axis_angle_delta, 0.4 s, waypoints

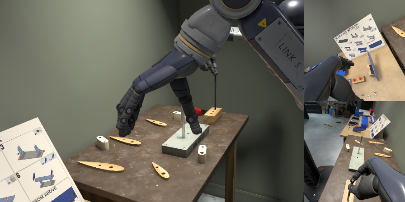R 270 -390 229, -42 21 -88, 45 89 0, 0, tips 15 36 124, 16 54 126, 6 43 67, -9 40 59, -20 38 54. L 339 485 323, 0 0 -100, -100 0 0, 96, tips 15 12 123, 21 -106 124, 4 -106 125, -13 -107 122, -28 -104 102. Base. Camera 242 918 509, 24 -92 -30, -97 -23 -6

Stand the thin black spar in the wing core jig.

right position: 2.9 7.6 2.9; rotation: 0.75 0.66 -0.02 0.2; gripper: 0.1; thumb: 0.1 1.1 -0.4; index: 0.2 -1.1 -0.4; middle: 0.0 0.0 0.0; ring: 0.0 0.0 0.0; little: 0.1 0.0 0.0
left position: 0.0 0.0 0.0; rotation: -0.18 -0.98 0.04 0.1
base: 0.0 0.0 0.0
